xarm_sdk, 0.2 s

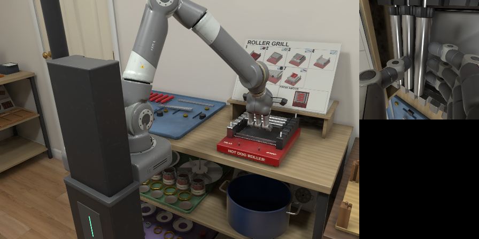R 558 -257 98, 56 5 -83, -82 -6 -56, 26, tips 0 -26 175, 30 24 178, 0 24 178, -30 24 178. Base. Camera -592 -725 620, 72 58 -39, 61 -79 -5
arm.set_servo_cartesian([557.8, -257.2, 97.9, -145.8, 0.4, -85.8])
arm.set_gripper_position(147)
arm.move_thumb(0.0, -25.6, 175.3)
arm.move_index(30.3, 24.0, 178.0)
arm.move_middle(0.0, 24.0, 178.0)
arm.move_ring(-30.3, 23.8, 178.2)
base.move(0.0, 0.0, 0.0)

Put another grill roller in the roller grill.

arm.set_servo_cartesian([555.6, -251.8, 119.8, -145.8, 0.4, -85.8])
arm.set_gripper_position(138)
arm.move_thumb(0.0, -24.6, 175.3)
arm.move_index(30.3, 23.3, 178.5)
arm.move_middle(0.0, 23.2, 178.5)
arm.move_ring(-30.3, 23.0, 178.3)
